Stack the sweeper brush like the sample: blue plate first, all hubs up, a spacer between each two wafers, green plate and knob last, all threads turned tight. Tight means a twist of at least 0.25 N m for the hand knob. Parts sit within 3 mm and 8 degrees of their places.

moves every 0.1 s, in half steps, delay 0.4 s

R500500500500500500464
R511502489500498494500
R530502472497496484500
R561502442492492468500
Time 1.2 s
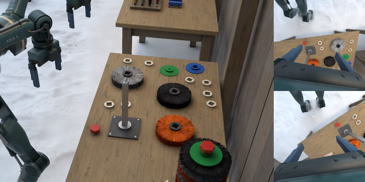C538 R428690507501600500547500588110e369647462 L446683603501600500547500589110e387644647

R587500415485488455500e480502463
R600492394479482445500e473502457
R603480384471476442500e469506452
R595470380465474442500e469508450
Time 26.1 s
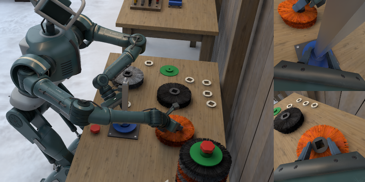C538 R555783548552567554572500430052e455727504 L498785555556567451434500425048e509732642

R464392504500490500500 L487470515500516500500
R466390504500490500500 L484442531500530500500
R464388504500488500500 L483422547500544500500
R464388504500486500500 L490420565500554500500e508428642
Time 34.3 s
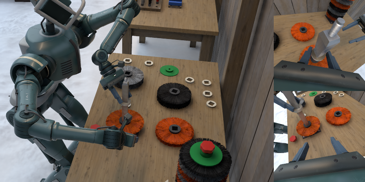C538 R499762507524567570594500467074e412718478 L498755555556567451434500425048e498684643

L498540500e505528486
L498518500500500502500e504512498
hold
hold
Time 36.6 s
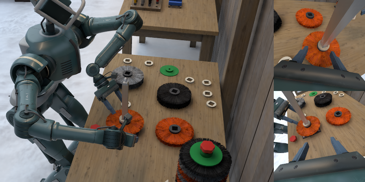C538 R499762507524567570594500467074e412718478 L491773568562567458445499417074e501696635

L603498552500474500500e508502572
L605500548500476500500e504506562
L605502544502476500500
L605504544502478500500
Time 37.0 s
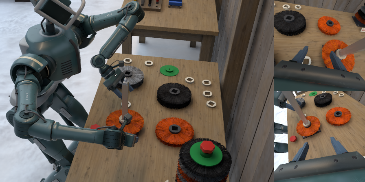C538 R499762507524567570594500467074e412718478 L504768586570567475466499406074e504692650

L605506544500478500500
L605506544500476498500e504512528
L601506546500474498500e503514520
L595506548500474500500e508532528
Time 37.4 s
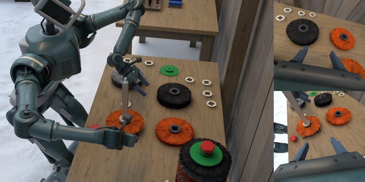C538 R499762507524567570594500467074e412718478 L526768596573567488484500401074e505693664

L581508547500478500500e510538525
L556506537500482500500
L529502520500490498500
L510500507
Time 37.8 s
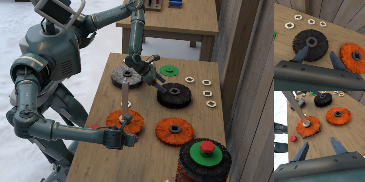C538 R499762507524567570594500467074e412718478 L548769606574567501501500400074e506696671

hold
L500500500
hold
hold
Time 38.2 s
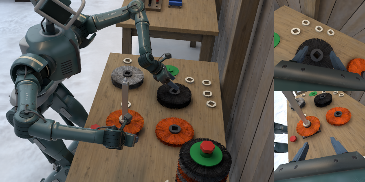C538 R499762507524567570594500467074e412718478 L560771614573567510514500401074e507701674

L500510500
L502524500
L504538500
L502544500
L500538500
L500526500500498500460
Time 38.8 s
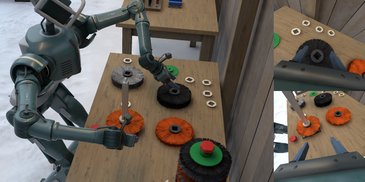C538 R499762507524567570594500467074e412718478 L561771614574567510514500401074e507702675

L500514500500498500460
L500506502500500500460
L500502502500500500460
L500500500500500500460
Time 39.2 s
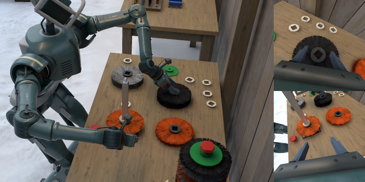C538 R499762507524567570594500467074e412718478 L561779614574567510514500401074e509707673

L500500500500500500490
L500500500500500500490
L500500500500500500490
hold
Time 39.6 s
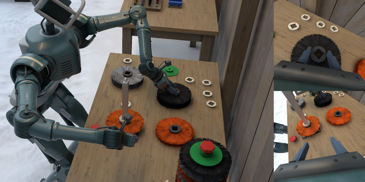C538 R499762507524567570594500467074e412718478 L561781614574567511515500401052e509708673

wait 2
L496484496500502500500e496484500
L491464490500504500500e492470504
L481434481500510500500
L472412474500514500500
L468400468500518500500
L464398464500522500500e475444518
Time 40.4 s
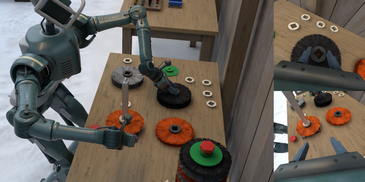C538 R499762507524567570594500467074e412718478 L561780614574567510514500401052e509707672

L460398460500526500500e473444516
L457400458500528500500e473450516
L453402457500530500500e475456514
L451406453500530500500e475460512
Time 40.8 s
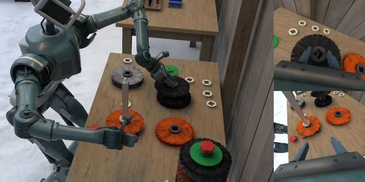C538 R499762507524567570594500467074e412718478 L556764609574567503505500400052e506698675

L447410449500532500500e476464507
L443414445500536500500e478470505
L439422444498538498500e482474503
L436430442498538500500e486478499
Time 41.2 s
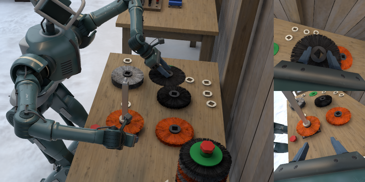C538 R499762507524567570594500467074e412718478 L547743600573567489485500401052e500687679

L434440440500540500500e490480493
L434450442500538500500e491486488
L434460442498538500500e495490486
L432468440498538500500
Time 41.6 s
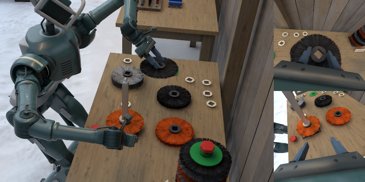C538 R499762507524567570594500467074e412718478 L535725589568567471461500408052e496680680

L430480438498538500500
L428492438500538500500
L430502438500538500500
L434508442500536500500
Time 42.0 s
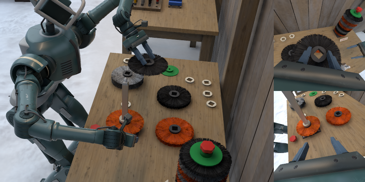C538 R499762507524567570594500467074e412718478 L521714577557567453437500422052e494677677

L447512455498528500500
L464510472498518500500e503502482
L483506487
L496502496500502500500
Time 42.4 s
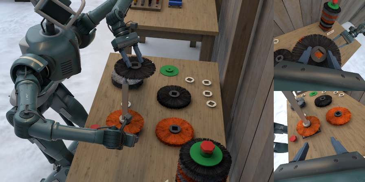C538 R499762507524567570594500467074e412718478 L506712563543567439418500443052e495677671

hold
hold
hold
L500512496
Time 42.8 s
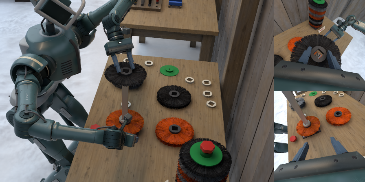C538 R499762507524567570594500467074e412718478 L498714556533567434411500455052e496678666

L501528490
L501544490
L500552494
L500556498
L500560498
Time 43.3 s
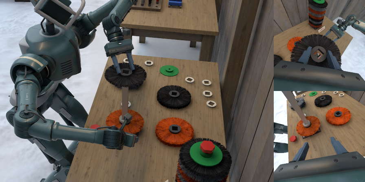C538 R499762507524567570594500467074e412718478 L498716556533567434411500455052e497678666

L500576500e515524489
L500592500e519532485
L500602500e525546480
L500606500e527554476
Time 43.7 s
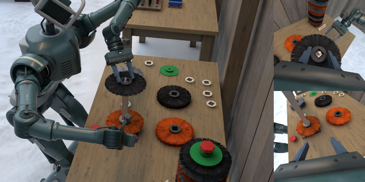C538 R499762507524567570594500467074e412718478 L498727554533567434410500455052e499681663

L500606500e527562476
L500602500e525568477
L500596500e523570481
L500586500e517566483
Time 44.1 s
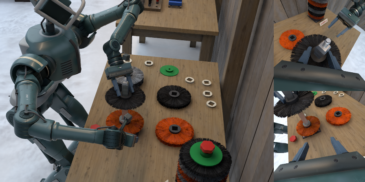C538 R499762507524567570594500467074e412718478 L498746554533567434410500456052e503689660

L500562500e512548491
L500538500e506530494
L500516500e502512496
hold
